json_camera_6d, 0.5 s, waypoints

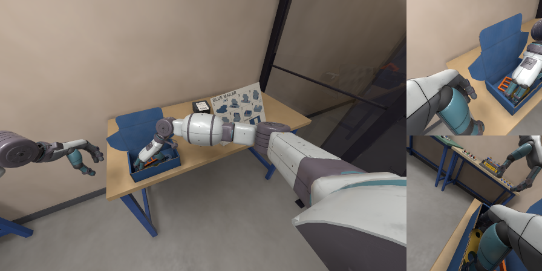R -261 168 770, -1 74 67, -90 29 -33, 95, tips 21 2 154, 30 117 156, 5 118 155. L -456 123 614, 27 74 62, 20 59 -78, 56, tips 21 -20 153, 30 -96 155, 6 -96 154. Base. Head -25 42. Camera 663, 0 -74 -67
{"right": {"position": [-0.261, 0.168, 0.770], "rotation": [0.438, 0.603, -0.667, -0.899, 0.289, -0.329], "gripper": 0.095, "thumb": [0.021, 0.002, 0.154], "index": [0.030, 0.117, 0.156], "middle": [0.005, 0.118, 0.155]}, "left": {"position": [-0.456, 0.123, 0.614], "rotation": [0.944, -0.330, -0.013, 0.195, 0.589, -0.784], "gripper": 0.056, "thumb": [0.021, -0.020, 0.153], "index": [0.030, -0.096, 0.155], "middle": [0.006, -0.096, 0.154]}, "base": [0.000, 0.000, 0.000], "head": [-0.436, 0.732]}

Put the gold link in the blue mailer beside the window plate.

{"right": {"position": [-0.261, 0.168, 0.770], "rotation": [0.438, 0.603, -0.667, -0.899, 0.290, -0.328], "gripper": 0.096, "thumb": [0.021, 0.002, 0.155], "index": [0.030, 0.119, 0.156], "middle": [0.005, 0.119, 0.155]}, "left": {"position": [-0.456, 0.123, 0.614], "rotation": [0.944, -0.330, -0.013, 0.195, 0.589, -0.784], "gripper": 0.055, "thumb": [0.021, -0.020, 0.153], "index": [0.030, -0.096, 0.155], "middle": [0.006, -0.096, 0.154]}, "base": [0.000, 0.000, 0.000], "head": [-0.435, 0.732]}
